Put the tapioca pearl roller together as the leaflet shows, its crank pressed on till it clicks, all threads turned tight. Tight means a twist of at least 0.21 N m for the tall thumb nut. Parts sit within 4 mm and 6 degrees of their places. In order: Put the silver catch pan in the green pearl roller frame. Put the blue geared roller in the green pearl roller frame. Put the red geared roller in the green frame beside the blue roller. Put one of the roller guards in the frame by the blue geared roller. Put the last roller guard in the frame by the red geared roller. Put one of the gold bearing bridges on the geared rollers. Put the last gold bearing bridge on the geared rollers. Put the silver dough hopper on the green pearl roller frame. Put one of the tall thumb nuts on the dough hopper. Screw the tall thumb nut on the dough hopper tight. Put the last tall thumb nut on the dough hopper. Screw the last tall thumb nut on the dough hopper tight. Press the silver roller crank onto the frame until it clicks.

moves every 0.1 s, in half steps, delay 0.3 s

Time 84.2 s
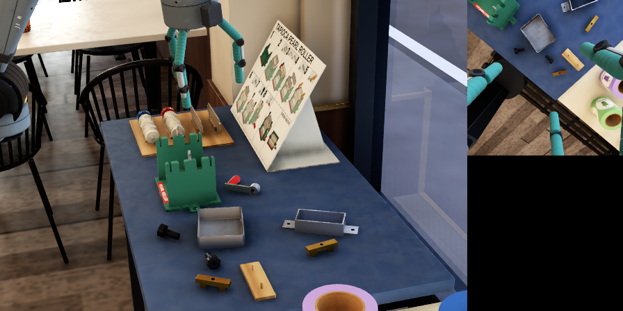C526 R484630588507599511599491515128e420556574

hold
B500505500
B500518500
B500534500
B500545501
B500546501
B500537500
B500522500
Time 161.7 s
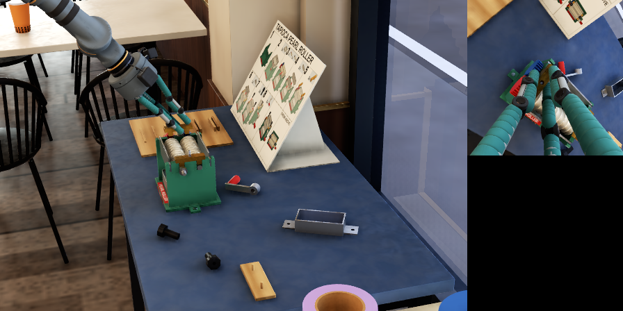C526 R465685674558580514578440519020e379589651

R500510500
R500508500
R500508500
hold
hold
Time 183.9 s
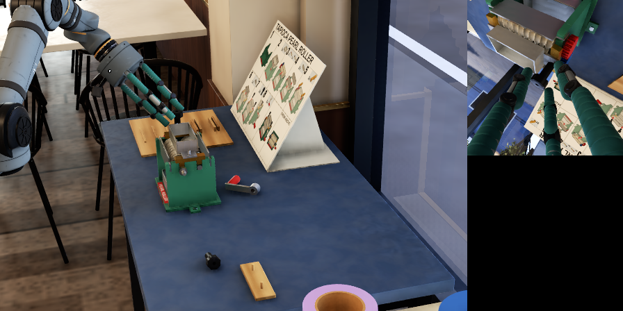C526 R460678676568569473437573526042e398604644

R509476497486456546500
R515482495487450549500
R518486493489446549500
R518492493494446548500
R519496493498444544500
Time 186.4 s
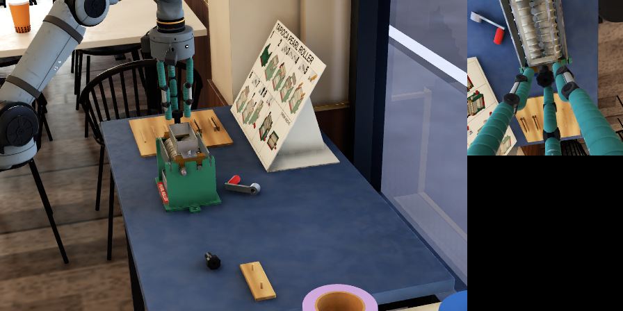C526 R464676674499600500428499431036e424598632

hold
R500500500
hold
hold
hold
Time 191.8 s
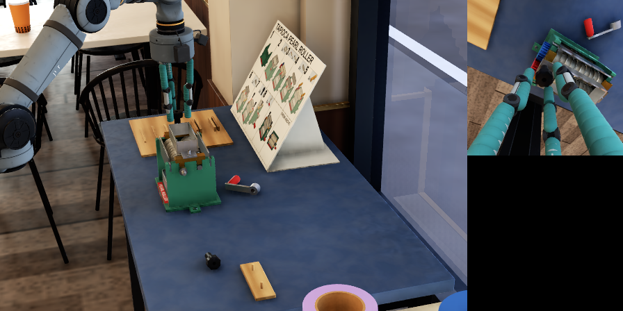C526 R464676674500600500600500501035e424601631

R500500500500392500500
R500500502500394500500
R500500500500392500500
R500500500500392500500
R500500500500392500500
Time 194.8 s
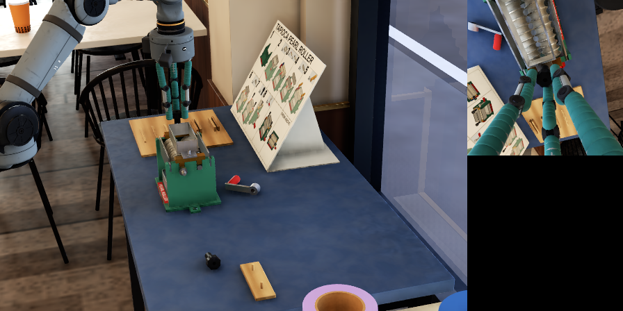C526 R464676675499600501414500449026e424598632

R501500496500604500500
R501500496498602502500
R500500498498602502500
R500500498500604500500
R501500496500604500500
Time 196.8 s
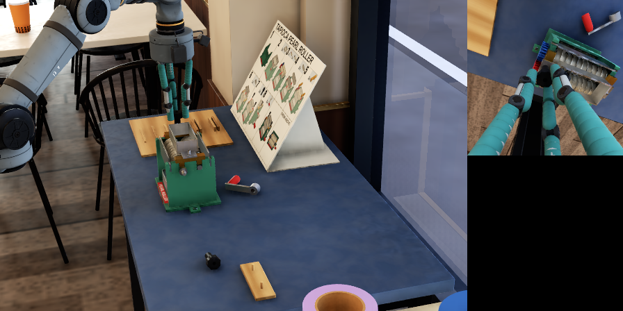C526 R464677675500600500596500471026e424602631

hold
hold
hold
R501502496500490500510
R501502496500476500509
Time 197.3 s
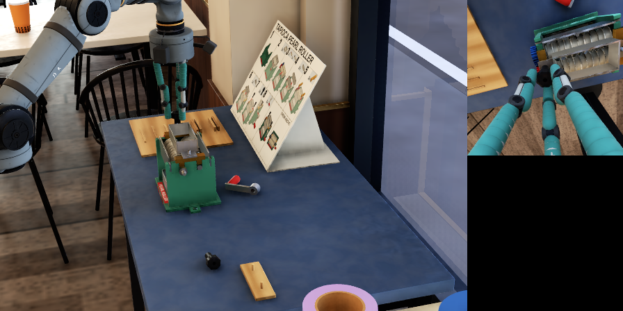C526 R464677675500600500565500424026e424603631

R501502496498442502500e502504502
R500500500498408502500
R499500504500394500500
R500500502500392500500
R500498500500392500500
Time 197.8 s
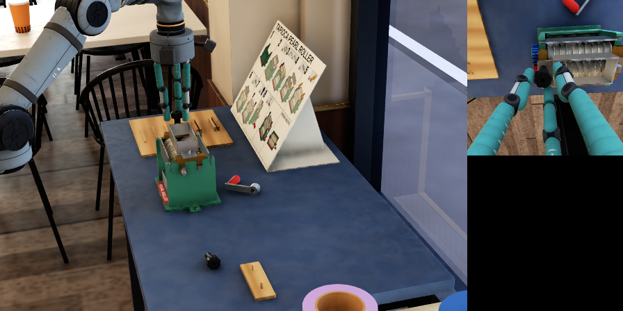C526 R464677674499600500586500448035e425603631

R500500500500392500500
R498500502502392500500
R500500500502394500500e502500498
R500500498500394500500
R500500500500394500500
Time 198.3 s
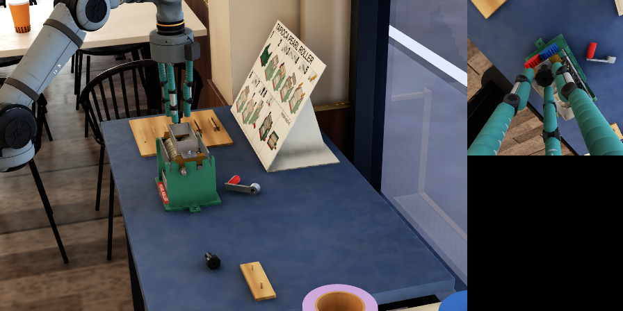C526 R464677674500600500588500547035e424601632

R500500502500392500500
R500500500500392500500
R500500500500392500500
R500500500500394500500
R500500500500392500500e502504500
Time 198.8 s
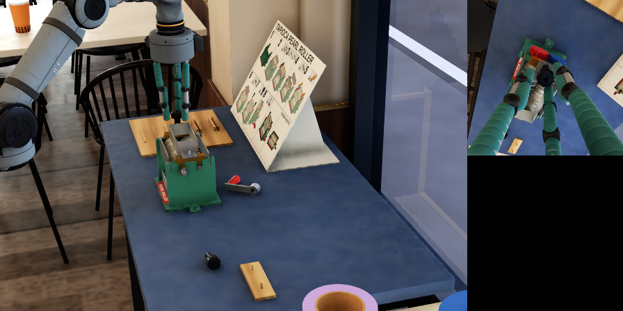C526 R464677674500600500505500600035e424599632

R500500500500392500500
R500500500500394500500
R500500500500394500500
R500500500500392500500
R500500500500392500500
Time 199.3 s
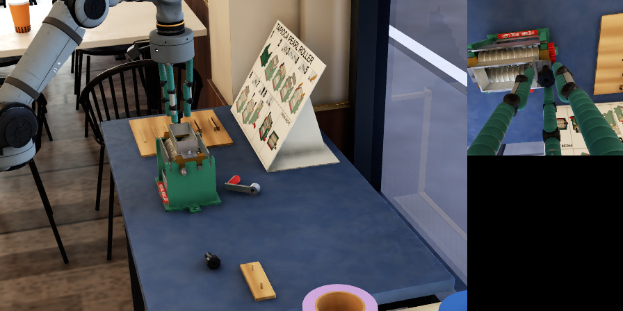C526 R464677674500600501417499556035e424599632

R500500500500394500500
R500500500498394500500
R500500500498392500500
R500500500500394500500e502504500
R500500498500394500500
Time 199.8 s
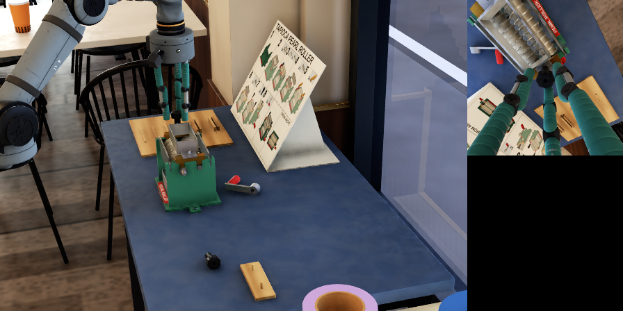C526 R464677674499600501409500458035e424598632

R500500498500392500500
R500500502500392500500
R498500502500412500500
R498500500500454500500
R500498498500488500500
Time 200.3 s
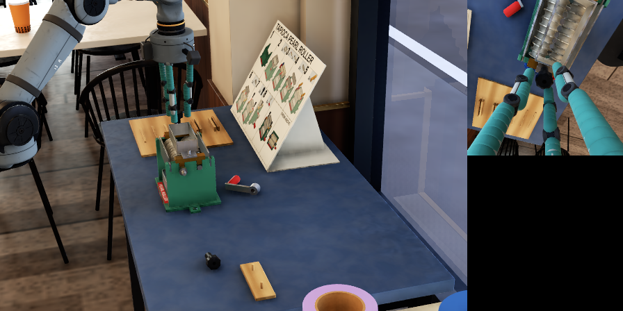C526 R464677674499600500489500401035e424598633

hold
hold
R502500502500506500482
R501500504500508500500
R502502502500506500500
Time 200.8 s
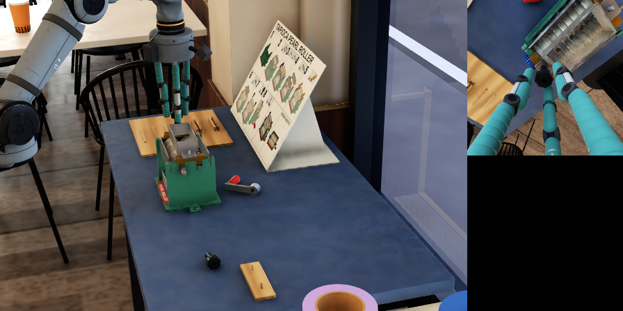C526 R464677674499600500520500402035e423597633

R500502502500512500500
R500500500500548500500
R500500500500588500500
R500500500500606500500
R500500500498608500500
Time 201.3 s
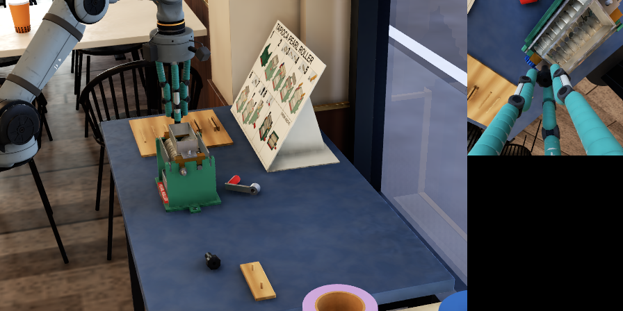C526 R464677675499600500508500400026e424597633

R500500500498610500500
R500500500498610500500e502506500
R500500500498608500500
R500502500500608500500
R500502500498610500500
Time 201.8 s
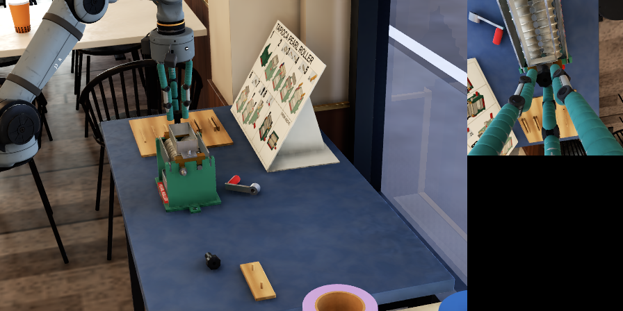C526 R464677675499600500420499440026e424597633

R500502500498608500500
R500502500500608500500
R500502500500608500500e502508498
R500502500500608500500
R500502500500608500500
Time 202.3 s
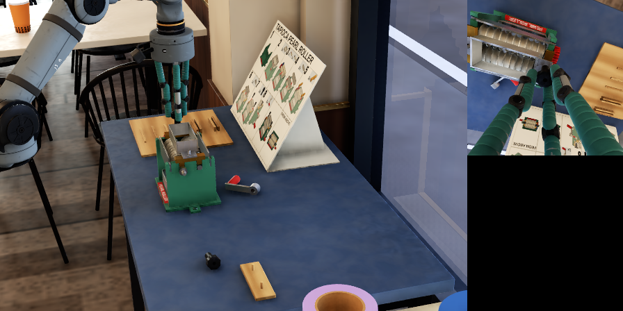C526 R464677675499600500408499539026e424597633

R500502500500610500500
R500502500500610500500
R500502500498608500500
R500502500498608500500
R500502500500608500500e503512496
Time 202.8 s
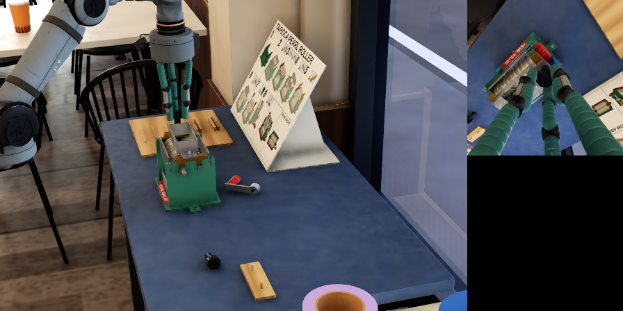C526 R464677675499600500487500599026e424598632

R500502500500608500500
R500502500500608500500
R500502500500610500500
R500502500500608500500
R500502500500608500500
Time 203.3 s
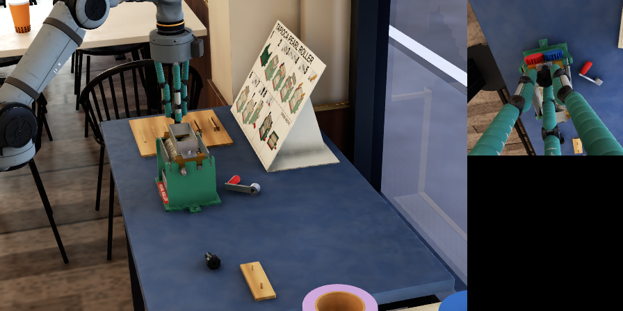C526 R464677675500600500579500561026e424600632

R500502500500608500500
R500502500500608502500
R500502500500610502500
R500502500498602500500
R500502500498562500500
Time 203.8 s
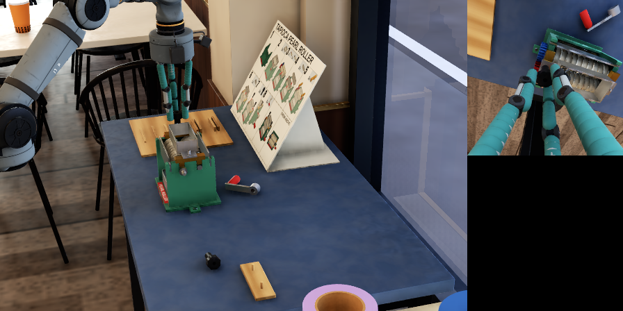C526 R464677675500600500593500464026e424600632

R500502500500522502500
hold
hold
R500502500500490500510
R500502500500476500500
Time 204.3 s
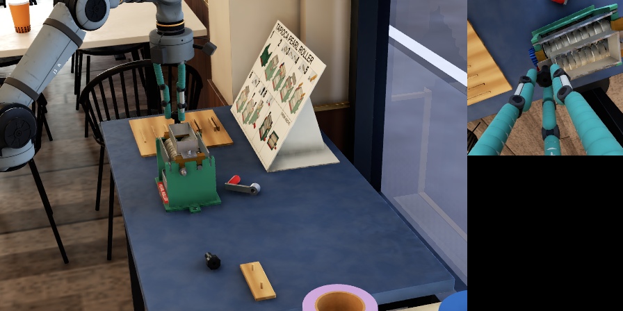C526 R464677675500600500556500417026e424600632

R500502500500444502500e504508501
R500500500500410500500
R502498500500398500500
R500500502500396500500
R500500502500394500500
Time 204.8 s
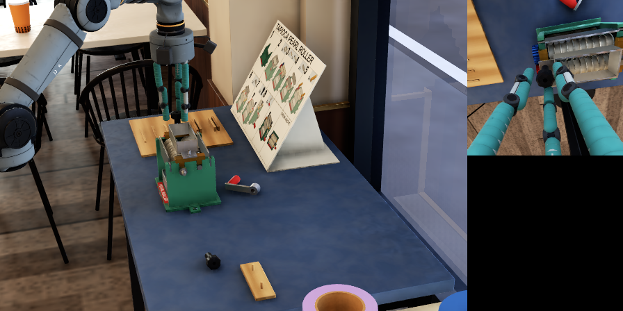C526 R464677675499600500579501439036e424601632

R500500500500394500500
R500500500500396500500
R500500500500396500500
R500500500500394500500
R500500500502396500500
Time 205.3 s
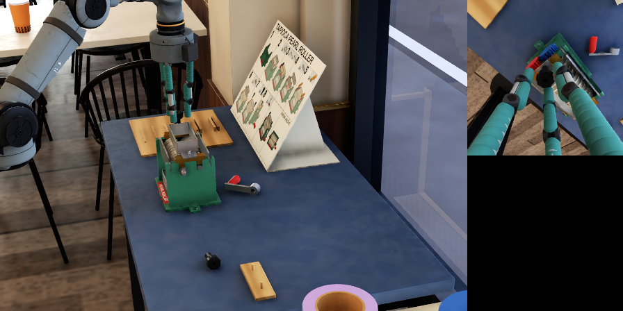C526 R464677675500600500594500534036e424599633

R500500500502396502500e503506496
R500500500500394500500
R500500500500396500500
R500498500500396500500
R500500500500396500500
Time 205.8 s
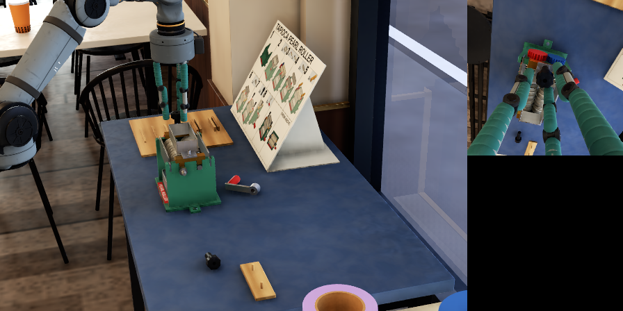C526 R464677675499600500522500598036e424599632

R500502500500394500500
R500500500500396500500
R500500500500396500500
R500500500500396500500
R500500500500396500500
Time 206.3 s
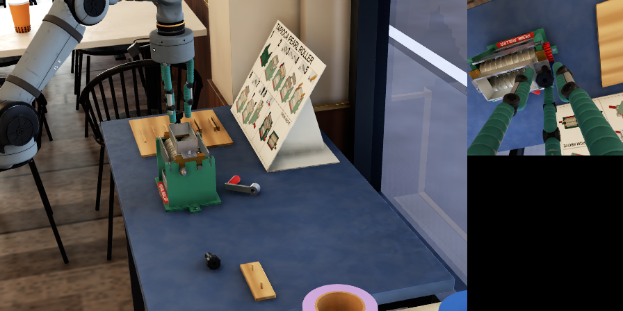C526 R464677675500600500429499570036e424598633

R500500500500396500500e502506500
R500500500500396500500
R500500498500394500500
R500500500500394500500
R500500500498396500500
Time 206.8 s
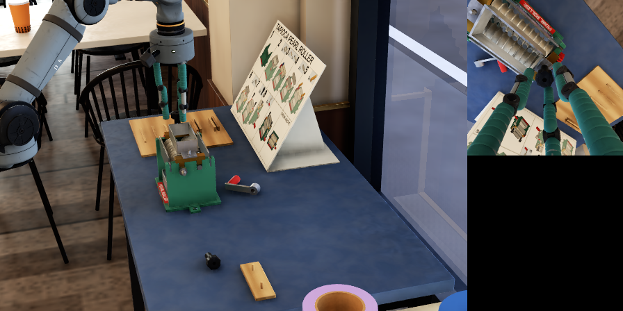C526 R464677675499600500402499478036e424598633

R500500500500396500500
R500500500500396500500
R500500500500404500481
R500500500500442500500
R500500500500490500500
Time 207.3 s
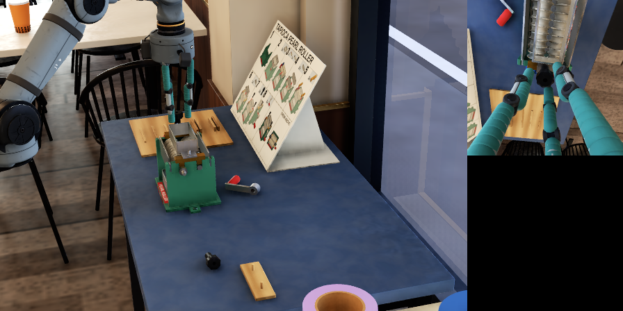C526 R464677675499600500467500406036e424597633

R500500500500546500500
R500500500500586500500e502504498
R500500500500602500500
R500500500500604500500
R500500500500606500500
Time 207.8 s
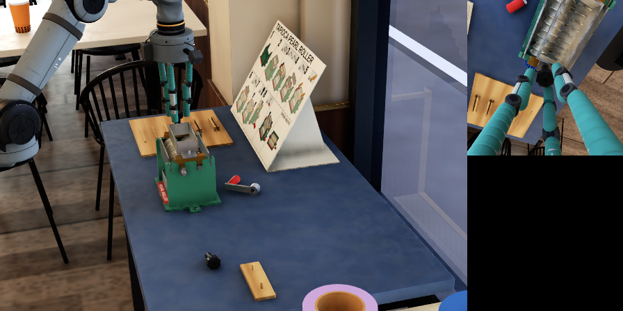C526 R464677675499600500477500403029e423597633

R500500500500606500500
R500500500500606500500e504506501
R500500500500606500500
R500500500500606500500
R500500500500606500500
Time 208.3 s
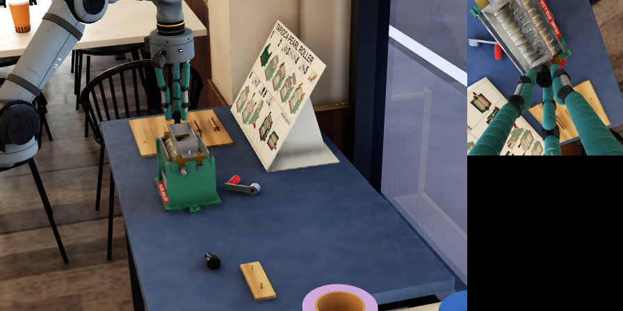C526 R464677675499600500406500467027e423597633

R500500500500604500500
R500500500500604500500e504508501
R500500500500606502500
R500500500500606500500
R500500500500606500500
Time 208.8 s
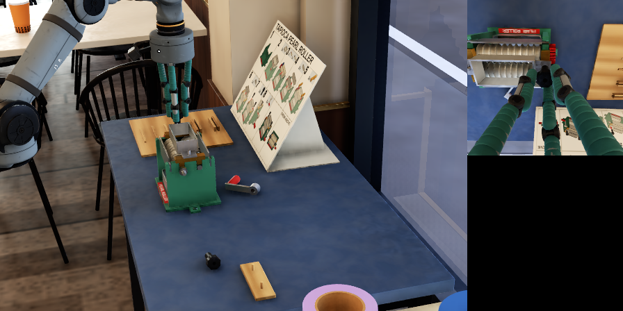C526 R464677675500600500422500562027e424597633

R500500500500606502500
R500500500500604502500
R500500500500606500500
R500502500500606500500e502510498
R500502500500606502500
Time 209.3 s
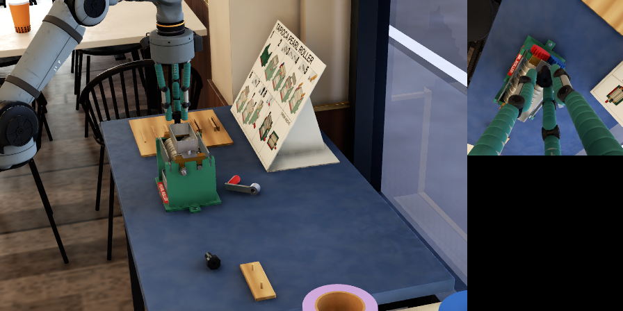C526 R464677675500600500511500599027e424598632

R500502500500606502500
R500502500500606500500
R500502500500606500500
R500502500500602502500
R500502500500576500500
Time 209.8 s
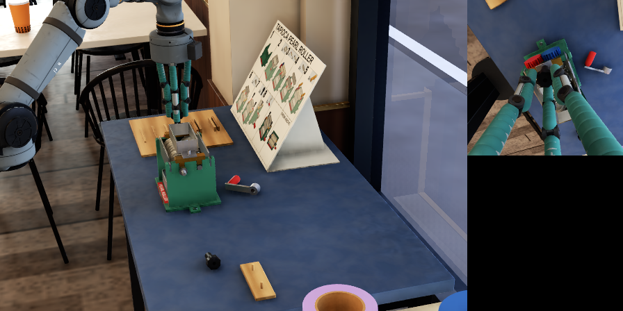C526 R464677675500600500590500543027e424600632

R500502500500550500500
R500502500500538500500
R500502500500536500500
R500500500500496500500
hold
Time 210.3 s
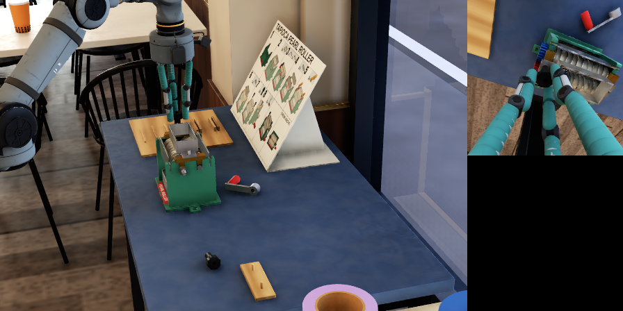C526 R464677675500600500596500473027e424600632

R500500500500492500500
hold
hold
R500500500500490500510
R500500500500476500509
R500500500500444500500
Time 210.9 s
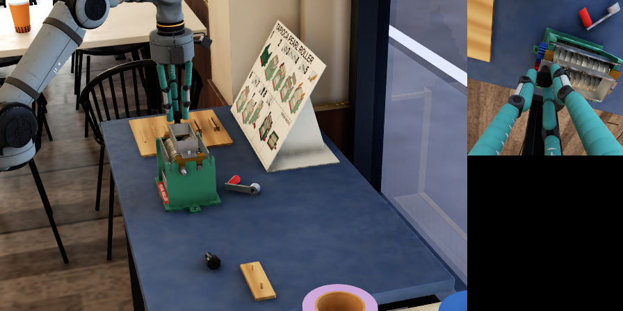C526 R464677675500600500596500470027e424600632

R500500500500414500500
R500500500500400500500
R500500500500398500500
R500500500500396500500
R500500500500396500500
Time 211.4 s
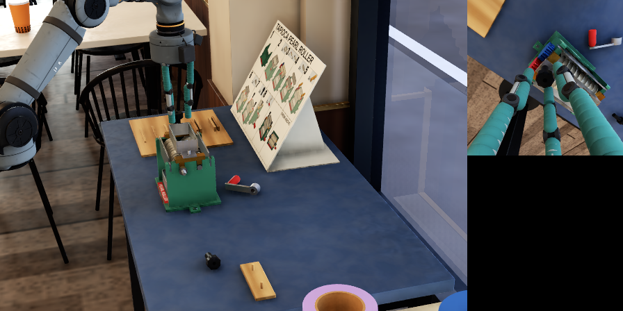C526 R464677675500600500598500520037e424599632

R500500500500398500500
R500500500500398500500e502504500
R500500500500398500500
R500500500500398500500
R500500500500396500500
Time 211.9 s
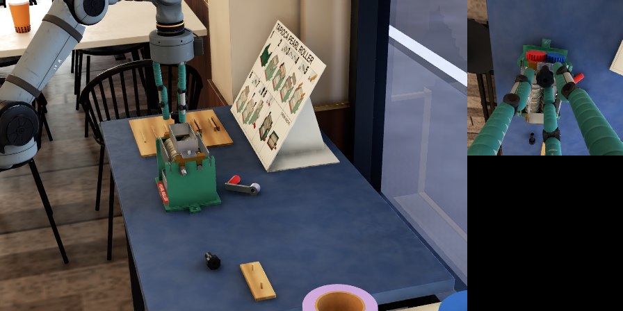C526 R464677675500600500537500593036e424598633

R500500500500398500500
R500500500500398500500
R500500500500398500500
R500500500498396500500
R500500500498396500500
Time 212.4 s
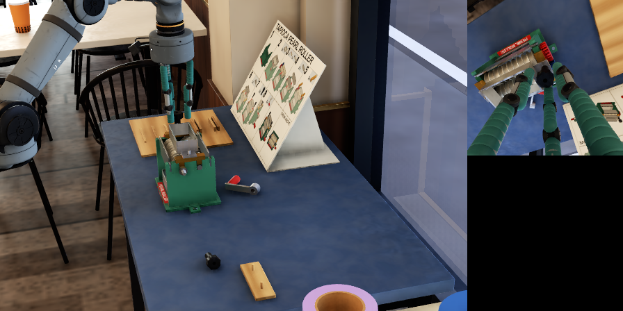C526 R464677675500600500443500582036e423597632

R500500500500398500500e502506498
R500500500500398500500
R502500498500398500500
R500500500500398500500
R500500502500398500500
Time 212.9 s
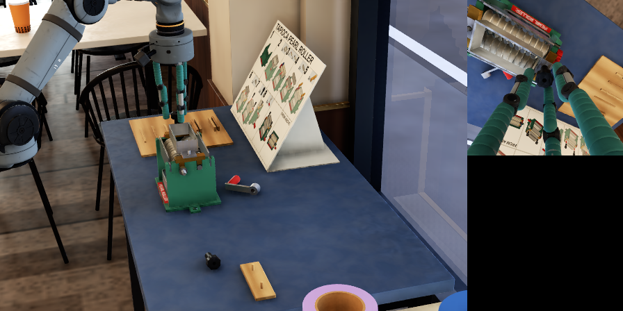C526 R464677675500600500400500498036e423597633

R500498500500404500482
R500498498498444500500
R500500500498492500500
R500500500500542500500
R500500500500582500500
